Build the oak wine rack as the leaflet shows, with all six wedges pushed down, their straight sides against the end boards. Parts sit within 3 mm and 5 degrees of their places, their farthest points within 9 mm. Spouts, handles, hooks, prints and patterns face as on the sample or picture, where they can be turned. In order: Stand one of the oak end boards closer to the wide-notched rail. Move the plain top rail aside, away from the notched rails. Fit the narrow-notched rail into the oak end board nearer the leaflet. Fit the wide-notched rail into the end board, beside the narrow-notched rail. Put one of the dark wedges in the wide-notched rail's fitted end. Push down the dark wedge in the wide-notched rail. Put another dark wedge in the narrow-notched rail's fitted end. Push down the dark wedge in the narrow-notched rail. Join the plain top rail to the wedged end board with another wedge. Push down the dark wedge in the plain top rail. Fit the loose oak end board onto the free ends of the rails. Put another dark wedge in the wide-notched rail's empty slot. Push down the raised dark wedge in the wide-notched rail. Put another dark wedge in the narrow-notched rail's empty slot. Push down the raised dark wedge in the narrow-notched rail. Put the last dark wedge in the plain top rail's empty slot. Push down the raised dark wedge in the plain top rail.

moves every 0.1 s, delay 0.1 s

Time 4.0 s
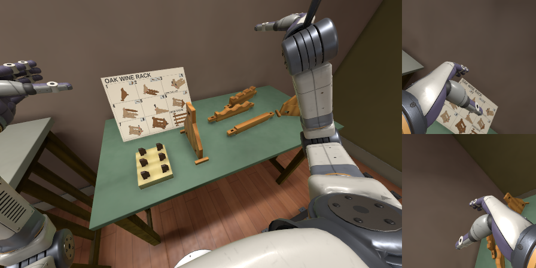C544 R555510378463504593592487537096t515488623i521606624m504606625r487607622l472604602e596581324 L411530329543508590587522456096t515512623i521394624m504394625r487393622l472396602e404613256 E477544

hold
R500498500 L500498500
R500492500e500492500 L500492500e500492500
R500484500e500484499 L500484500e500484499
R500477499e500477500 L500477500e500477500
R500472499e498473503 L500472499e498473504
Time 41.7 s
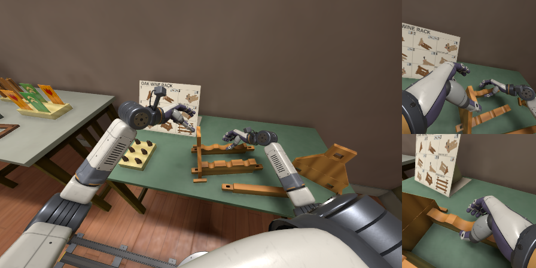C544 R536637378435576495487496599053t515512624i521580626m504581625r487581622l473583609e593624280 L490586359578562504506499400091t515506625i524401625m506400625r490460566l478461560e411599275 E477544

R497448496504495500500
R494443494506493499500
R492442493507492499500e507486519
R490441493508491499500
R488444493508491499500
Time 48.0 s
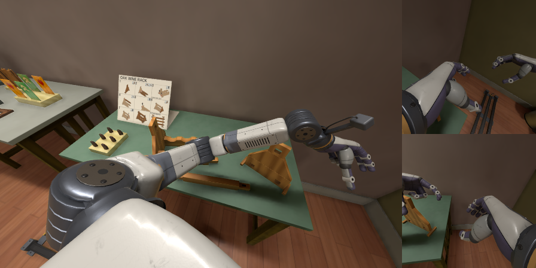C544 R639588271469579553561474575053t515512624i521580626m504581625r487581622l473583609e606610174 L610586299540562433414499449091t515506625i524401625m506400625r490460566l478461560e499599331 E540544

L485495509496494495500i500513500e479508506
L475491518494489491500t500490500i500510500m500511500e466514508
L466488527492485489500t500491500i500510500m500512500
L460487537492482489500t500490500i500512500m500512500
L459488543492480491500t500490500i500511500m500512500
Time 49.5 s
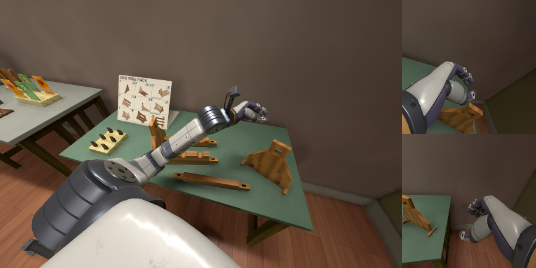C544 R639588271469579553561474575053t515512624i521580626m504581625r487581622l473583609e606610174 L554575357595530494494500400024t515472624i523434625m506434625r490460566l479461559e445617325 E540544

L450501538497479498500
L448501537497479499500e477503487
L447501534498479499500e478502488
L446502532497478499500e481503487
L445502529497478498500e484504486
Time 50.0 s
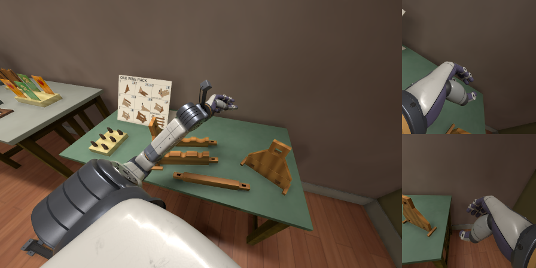C544 R639588271469579553561474575053t515512624i521580626m504581625r487581622l473583609e606610174 L527575376592527527529496405026t515474624i524433626m506433625r490460566l479461560e433619318 E540544

L444502528497478498500e486504486
L444502527497478498500e488504486
L443503525497478498500e490504487
L442503522497478498500e492504487
L441504520497478498500e494505488
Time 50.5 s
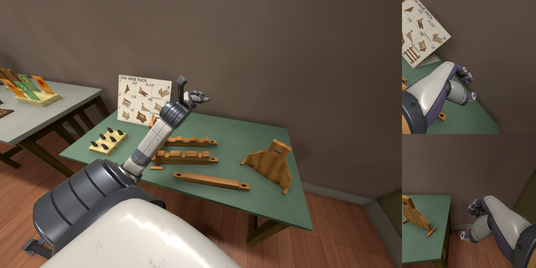C544 R639588271469579553561474575053t515512624i521580626m504581625r487581622l473583609e606610174 L498576389577526558562490422026t515474624i524433626m506433625r490460566l479461560e427620311 E540544

L440503519497478498500e495504489
L440505516497478498500e496504490
L440505514496478497500e498504491
L439506512496477497500e499504492
L439507510497477497500e499503493
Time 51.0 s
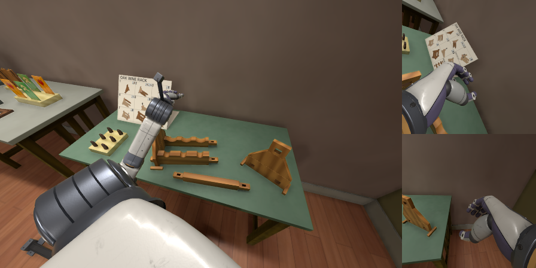C544 R639588271469579553561474575053t515512624i521580626m504581625r487581622l473583609e606610174 L466577398552527581586483451026t515474624i524433626m506433625r490460566l479461560e424622306 E540544

L439508508497477497500e499503494
L439509506496477496500e500503495
L439510503496477496500e501502497
L439512501496476496500e501502498
L440513499496476496500e501501499
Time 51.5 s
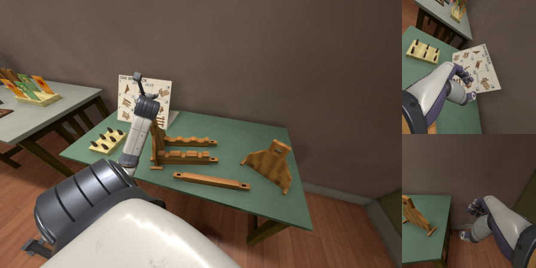C544 R639588271469579553561474575053t515512624i521580626m504581625r487581622l473583609e606610174 L434582400518529594596476489026t515474624i524433626m506433625r490460566l479461560e424623303 E540544

L440515497495476495500e501500500
L441517495494476495500e501499502
L443520492494475495500e500499503
L444522491493475496500e500498504
L445525488493474496500e500498504
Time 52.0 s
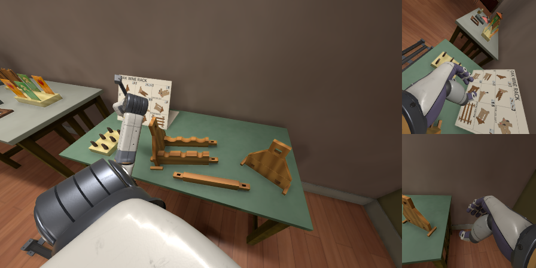C544 R639588271469579553561474575053t515512624i521580626m504581625r487581622l473583609e606610174 L403591397482538590590469531026t515474624i524433626m506433625r490460566l479461560e424623304 E540544

L447528487492474495500e500497506
L451532484490474495500e500496507
L454534482488474496500e507498511
L458538480487474496500e524503516
L463542478485473496500e537504523
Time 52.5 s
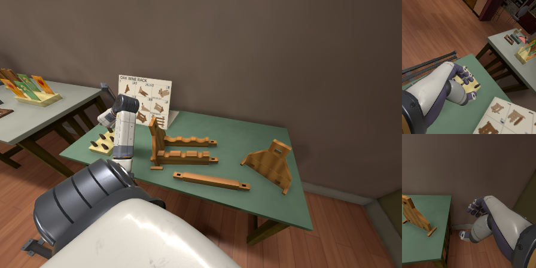C544 R639588271469579553561474575053t515512624i521580626m504581625r487581622l473583609e607610174 L377608388449555566563472572026t515474624i524433626m506433625r490460566l479461560e428623308 E540544

L470545477482474497500e539500525
L477546477480476498500e533495525
L484544479481480499500e526494522
L490540484485484499500e520493518
L495532491491491500500e512496510
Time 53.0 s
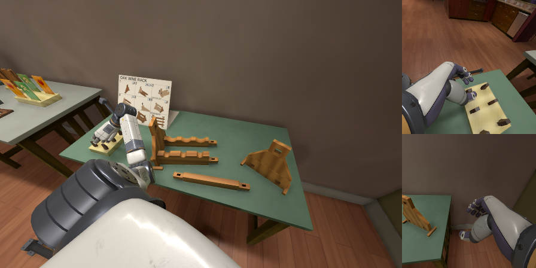C544 R639588271469579553561474575053t515512624i521580626m504581625r487581622l473583609e606610174 L365630375434571524530496595026t515474624i524433626m506433625r490460566l479461560e443621319 E540544

L498523496496496500500
L500512498
L500504500
hold
hold
hold
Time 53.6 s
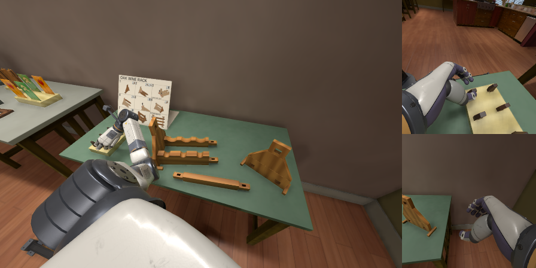C544 R639588271469579553561474575053t515512624i521580626m504581625r487581622l473583609e606610174 L365637374433572519527500596026t515474624i524433626m506433625r490460566l479461560e444621320 E540544

hold
L499504501
L498510502
L497515503
L497517504
L498515502
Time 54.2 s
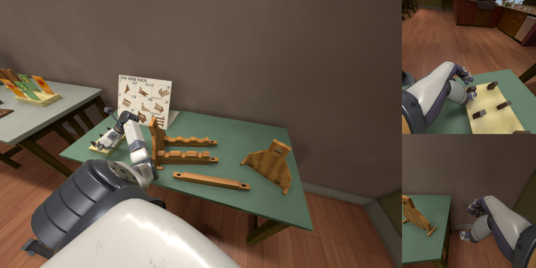C544 R639588271469579553561474575053t515512624i521580626m504581625r487581622l473583609e606610174 L364642375433572519527500596026t515474624i524433626m506433625r490460566l479461560e443620320 E540544

L499511501t500494500i500506500m500505500
L500506500
Lt500494500i500506500m500505500
Lt500495500i500506500m500505500
Lt500496500i500506500m500505500
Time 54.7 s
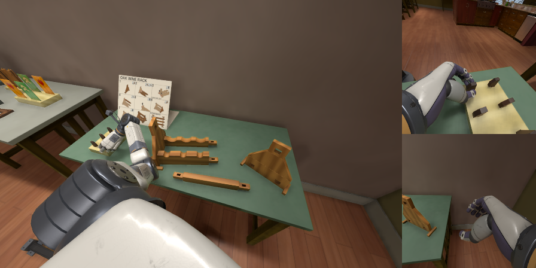C544 R639588271469579553561474575053t515512624i521580626m504581625r487581622l473583609e606610174 L363645375433572519527500596013t515467625i524440626m506439625r490460566l479461560e443620320 E540544

Lt500496500i500506500m500505500
Lt500495500i500507500m500505500
Lt499500500i500501499m500505500
Lt500495498i499504498m500502499
Lt501486495i498507497m499504497r500500498l500500498
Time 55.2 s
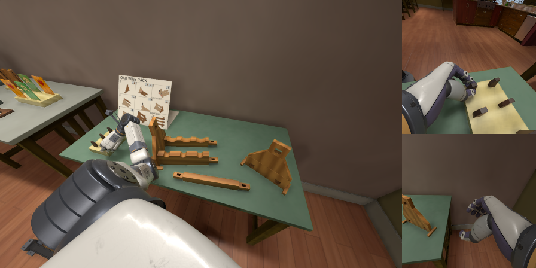C544 R639588271469579553561474575053t515512624i521580626m504581625r487581622l473583609e606610174 L363645375433572519527500596007t515466625i524444626m507444626r490460566l479461560e443620320 E540544

Lt502479492i498511496m499507495r500500497
Lt502479492m499509496l501500497
L500499500i497512495r500500497
L501492500m500509496r500500497l501499497
L501483500
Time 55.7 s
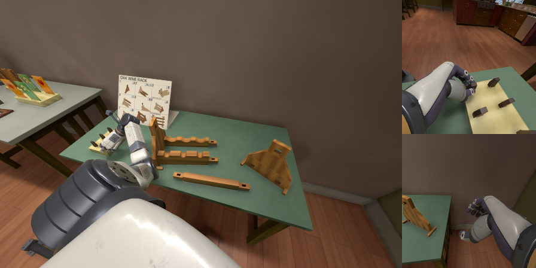C544 R639588271469579553561474575053t515512624i521580626m504581625r487581622l473583609e606610174 L363644375433572519527500596005t515464624i524445626m506444625r490460562l479461556e443620320 E540544

L501475500r500500497l500500498
L499471500500501500500i498511496l500500498
L494470502501508499500r500499497l500500498
L488472505501516498500
L486475509501524496500r500499498l500499498
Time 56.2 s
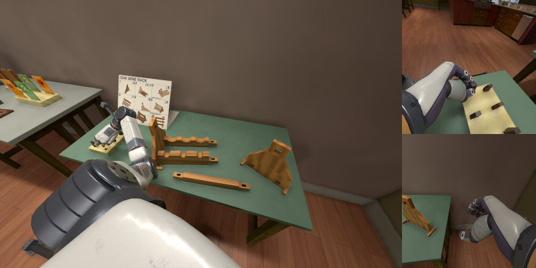C544 R639588271469579553561474575053t515512624i521580626m504581625r487581622l473583609e606610174 L362630376437573526537498593005t515464624i524445626m507444625r490459558l479460553e442620320 E540544

L488477512500529496500
L494481514500531496500e489508483
L500485515499532497500t503480492r499499499l500499499e489508482
L506489515498533498500e490508482
L511493515497533499500e492508483
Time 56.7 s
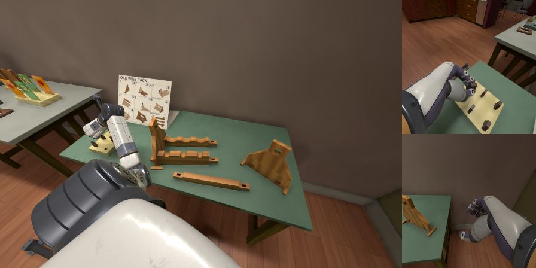C544 R639588271469579553561474575053t515512624i521580626m504581625r487581622l473583609e606610174 L360622385463577553579495561005t515464624i524445626m507444625r490458556l478458551e437624312 E540544

L515496515498532499500e492508483
L518498515498532499500e491506483
L521500514498532500500e490506481
L523501513499533501500
L526503511499533501500
